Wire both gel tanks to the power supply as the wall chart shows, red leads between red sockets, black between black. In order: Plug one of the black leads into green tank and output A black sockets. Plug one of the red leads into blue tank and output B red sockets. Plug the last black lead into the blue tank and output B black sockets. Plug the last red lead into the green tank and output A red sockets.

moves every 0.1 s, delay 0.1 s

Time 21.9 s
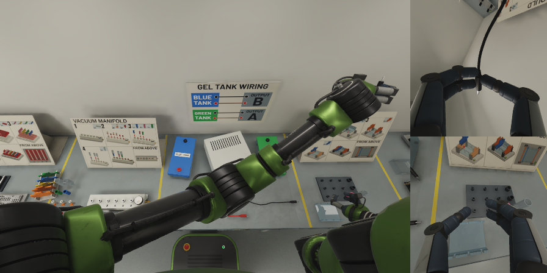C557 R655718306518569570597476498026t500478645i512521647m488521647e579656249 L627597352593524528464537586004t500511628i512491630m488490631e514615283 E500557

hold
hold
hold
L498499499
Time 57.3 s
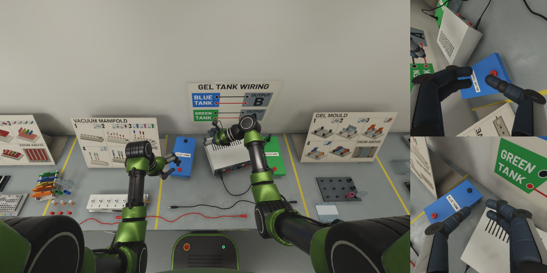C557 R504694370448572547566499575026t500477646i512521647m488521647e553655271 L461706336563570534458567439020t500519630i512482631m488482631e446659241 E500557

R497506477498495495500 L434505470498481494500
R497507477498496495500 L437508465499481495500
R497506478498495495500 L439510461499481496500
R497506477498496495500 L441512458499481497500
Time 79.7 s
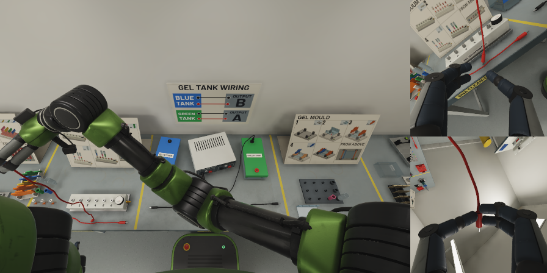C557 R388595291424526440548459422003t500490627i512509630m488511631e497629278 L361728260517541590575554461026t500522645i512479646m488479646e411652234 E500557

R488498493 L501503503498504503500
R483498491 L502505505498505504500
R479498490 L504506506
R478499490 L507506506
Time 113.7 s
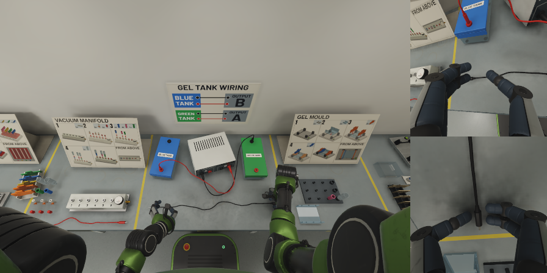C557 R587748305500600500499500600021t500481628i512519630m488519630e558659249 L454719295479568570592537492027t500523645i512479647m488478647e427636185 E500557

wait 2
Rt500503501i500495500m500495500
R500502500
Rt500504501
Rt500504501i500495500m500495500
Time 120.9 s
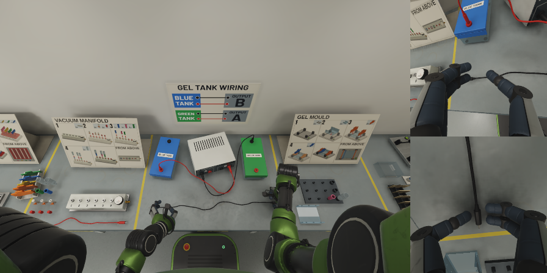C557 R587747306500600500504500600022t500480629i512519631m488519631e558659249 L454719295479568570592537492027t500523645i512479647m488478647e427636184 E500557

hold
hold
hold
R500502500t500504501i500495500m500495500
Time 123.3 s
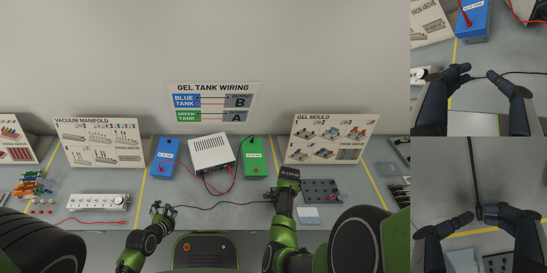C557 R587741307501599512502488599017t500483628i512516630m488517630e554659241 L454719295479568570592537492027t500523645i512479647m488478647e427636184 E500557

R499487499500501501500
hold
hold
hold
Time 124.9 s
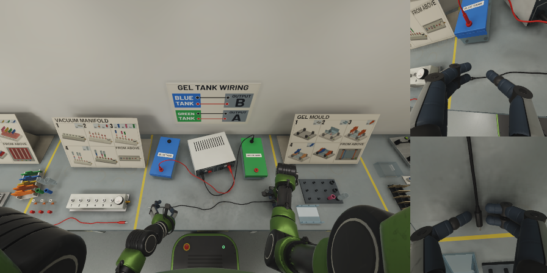C557 R587748307500600500501500600021t500481628i512519630m488519631e558659251 L454719296479568570592537492027t500523645i512479647m488478647e427636185 E500557

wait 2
Rt500504501i500495500m500495500
hold
R500502500i500495500m500495500
Rt500504501i500495500m500495500
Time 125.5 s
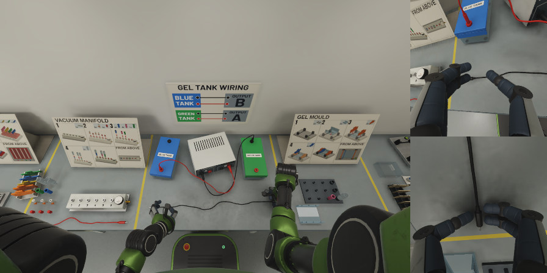C557 R587748307500600499501501600013t500484629i512514630m488514631e559659251 L454719296479568570592537492027t500523645i512479647m488478647e427636185 E500557

R500502500t500504501i500495500m500495500
Rt500504501i500495500m500495500
Rt500498501i500495500m500500499
Rt500501500i500499499m500499499
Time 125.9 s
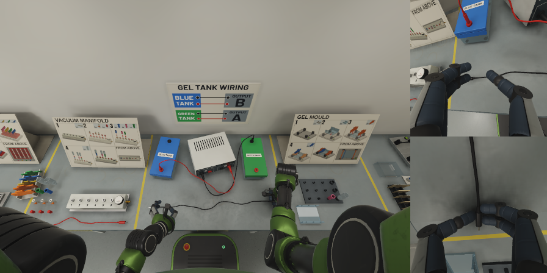C557 R587748307500600500501500600006t500487629i512510631m488511631e559659251 L454719296479568570592537492027t500523645i512479647m488478647e427636185 E500557

Rt500503498i500498498m500496498
Rt500504499
hold
hold
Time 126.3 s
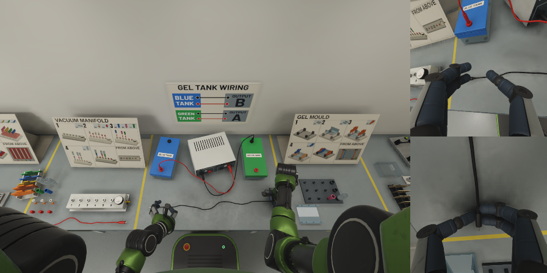C557 R587748307500600500501500600006t500488628i512510630m488511631e558659251 L454719296479568570592537492027t500523645i512479647m488478647e427636185 E500557

R500499500
R500496500501500500500
R500492499502500500500
R500489499503500500500
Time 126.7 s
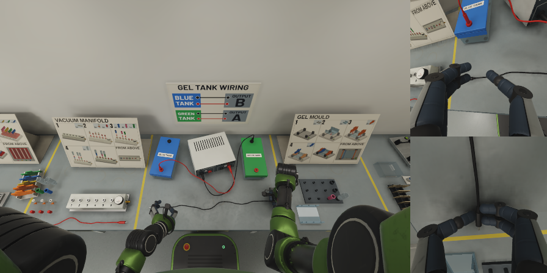C557 R587747307500600500501500600006t500487629i512510630m488511631e558659250 L454719295479568570592537492027t500523645i512479647m488478647e427636184 E500557

R500487498505500500500
R500485499507500500500
R500485498508500500500
R500486499508500499500
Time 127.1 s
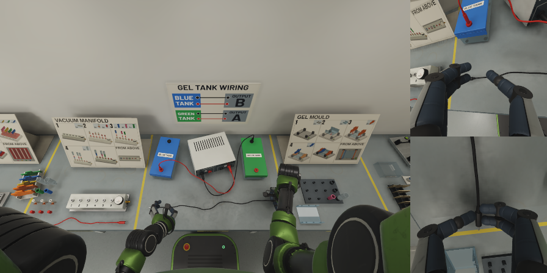C557 R587742307500600507501493600006t500487629i512510630m488511631e556660245 L454719295479568570592537492027t500523645i512479647m488478647e427636184 E500557

R500491499
hold
hold
hold
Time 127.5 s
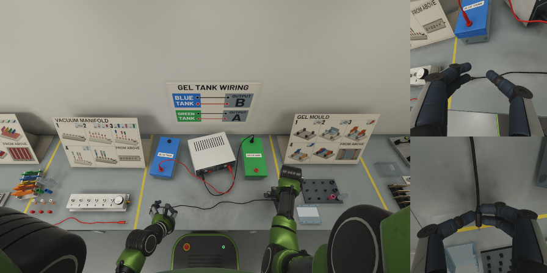C557 R587740307501599512501488599006t500487629i512510630m488511631e555659242 L454719295479568570592537492027t500523645i512479647m488478647e427636184 E500557

R499495500502500501500t500504498i500497499m500496498
R498490500505499501500t500508495i500494497m500493496
R492482501508496503500t500511493i500492496m500491495
R485477504511492504500
R475474507511487506500i500492496
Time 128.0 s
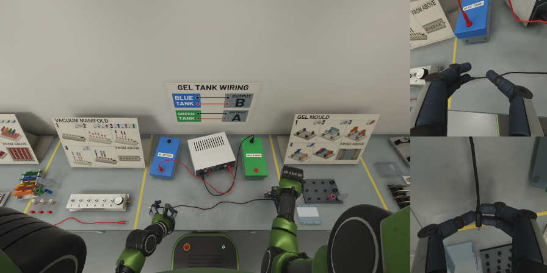C557 R586737307498599517499483599004t500489628i512510630m488510630e553659237 L454719295479568570592537492027t500523645i512479647m488478647e427636184 E500557

R467474510512483507500
R463474512511480509500
R461474513511479509500
R461472514511478509500
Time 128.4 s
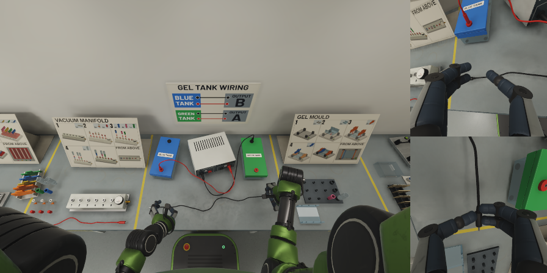C557 R575728311486595528483470594004t500489628i512509630m488511630e551658231 L454719296479568570592537492027t500523645i512479647m488478647e427636185 E500557

R460472514511478509500
R461471514512478509500
R461471514512479509500
R461470513512479508500
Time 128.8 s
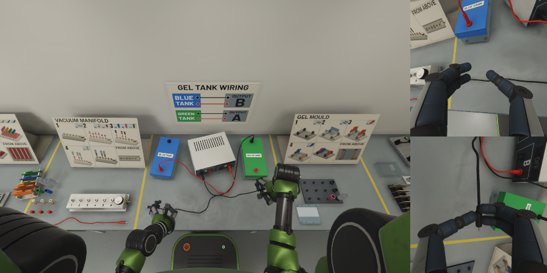C557 R562719316470589534465456583004t500489628i512509630m488511630e552658227 L454719295479568570592537492027t500523645i512479647m488478647e427636184 E500557

R461469513512479508500
R461469513512479508500
R462468513512479508500
R461468513512479508500
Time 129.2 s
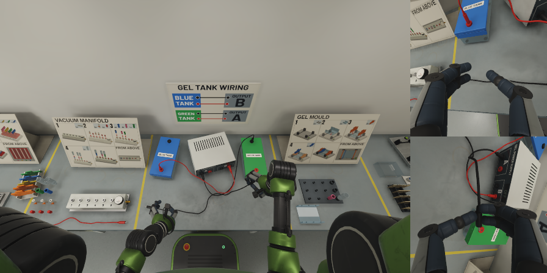C557 R549709320454581536451442566004t500489628i512509630m488511630e554658226 L454719295479568570592537492027t500523645i512479647m488478647e427636185 E500557

R461468512513478507500
R461468512513479507500
R461467511513479507500
R461467511513479507500
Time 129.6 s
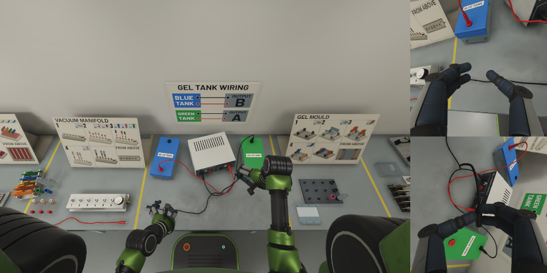C557 R535698324439572534443431544004t500489628i512509630m488511630e555658228 L454719295479568570592537492027t500523645i512479647m488478647e427636184 E500557

R461467510514479507500
R461467510514479507500
R461466510514480507500
R461466509514480507500
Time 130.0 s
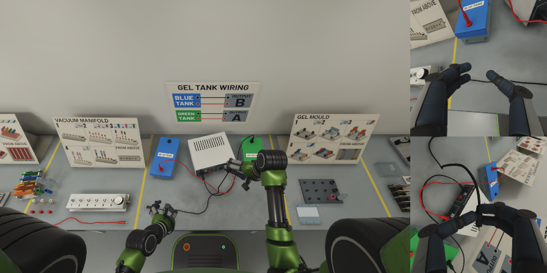C557 R522687327427562528441421519004t500489628i512509630m488511630e557659232 L454719295479568570592537492027t500523645i512479647m488478647e427636184 E500557

R460465509515480507500
R460465508515480507500
R460465508515480507500
R459465508516481507500
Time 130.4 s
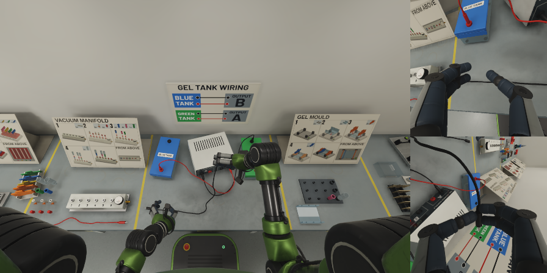C557 R509675330417552520446416492004t500489628i512509630m488511630e557659238 L454719295479568570592537492027t500523645i512479647m488478647e427636184 E500557

R459464508516481507500
R459463507517482507500
R458463507517482507500
R458462506517483507500
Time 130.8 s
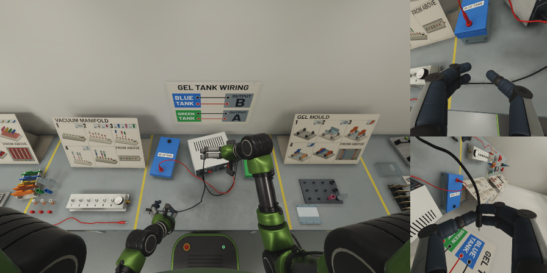C557 R495664332410543510456417466004t500489628i512509630m488511630e556660245 L454719295479568570592537492027t500523645i512479647m488478647e427636184 E500557

R457462506517483508500
R457461506518483508500
R457460506518484508500
R456459506519485508500
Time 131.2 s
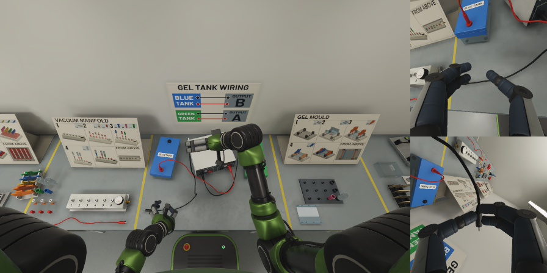C557 R481651334406534499472423443004t500489628i512509630m488511630e553659254 L454719295479568570592537492027t500523645i512479647m488478647e427636184 E500557

R455458506519485508500
R455457506520486508500
R454455506520487508500
R454454505521488509500
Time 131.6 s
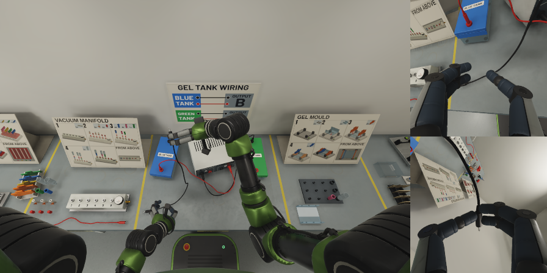C557 R466637336404527490490435424004t500489628i512509630m488511630e547657264 L454719295479568570592537492027t500523645i512479647m488478647e427636184 E500557

R454453505521489509500
R458453505519490508500
R465452504516492507500
R476453503511495505500
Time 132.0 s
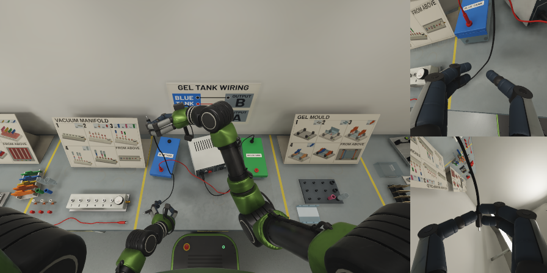C557 R451622338404522483505454411004t500489628i512509630m488511630e539653273 L454719295479568570592537492027t500523645i512479647m488478647e427636184 E500557

R486454501507498504500
R494458500
R499463499
R501468498
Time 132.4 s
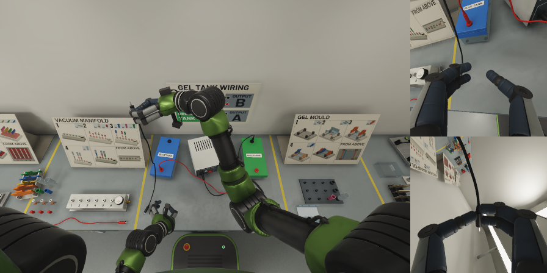C557 R446608339404519482510461408004t500489628i512509630m488511630e534649281 L455719295479568570592537492027t500523645i512479647m488478647e427636184 E500557

R502473498
R501476499
R501479499
R501483499
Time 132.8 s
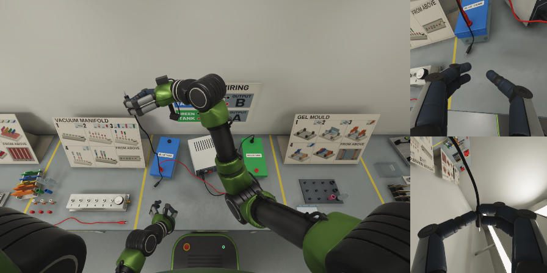C557 R446599339403519482510461408004t500489628i512509630m488511630e531646285 L454719295479568570592537492027t500523645i512479647m488478647e427636184 E500557

R502487499
hold
hold
R501498498
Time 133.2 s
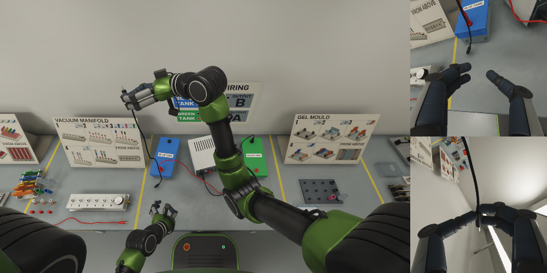C557 R446595339403519482510461408004t500489628i512509630m488511630e530645287 L455719295479568570592537492027t500523645i512479647m488478647e427636184 E500557

hold
hold
hold
hold
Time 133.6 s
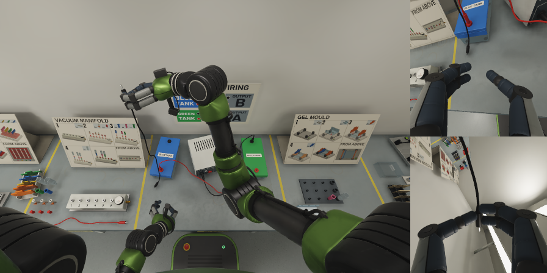C557 R446595339403519482510461408004t500489628i512509630m488511630e530645287 L454719295479568570592537492027t500523645i512479647m488478647e427636184 E500557

R502499498
hold
hold
R502499498
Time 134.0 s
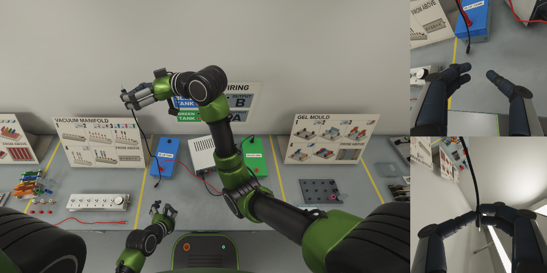C557 R446595339403519482510461408004t500489628i512509630m488511630e530645287 L455719295479568570592537492027t500523645i512479647m488478647e427636184 E500557

hold
hold
hold
hold
